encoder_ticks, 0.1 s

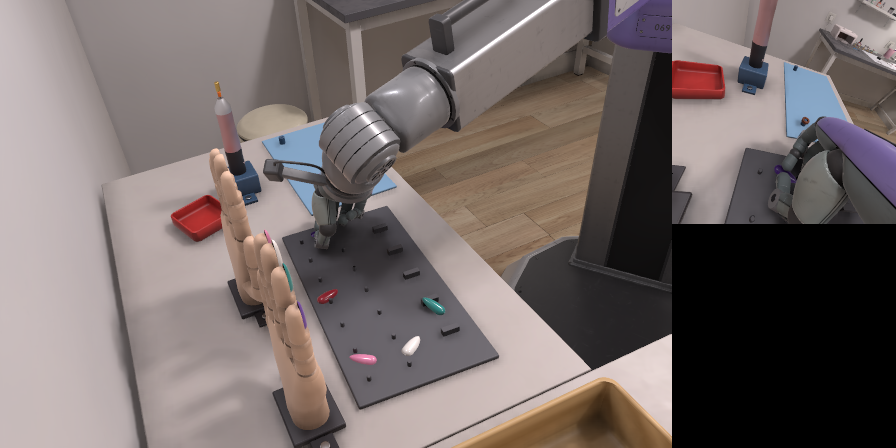R joints 22 79 208 -33 -89 135, 634 -358 802, 21 -17 -96, -84 -53 -9, 0, tips 18 37 104, 19 56 102, 7 33 77, -8 30 70, -17 31 62. Torso joints 630. Base. Camera 1126 35 1312, -64 -47 -61, -52 85 -11
2298,2950,208,1669,1034,3580,0,18,37,104,19,56,102,7,33,77,-8,30,70,-17,31,62,630,0,0,2048

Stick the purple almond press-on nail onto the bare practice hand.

2298,2952,208,1669,1032,3579,0,17,38,103,20,54,101,7,33,78,-9,30,68,-16,31,63,630,0,0,2048
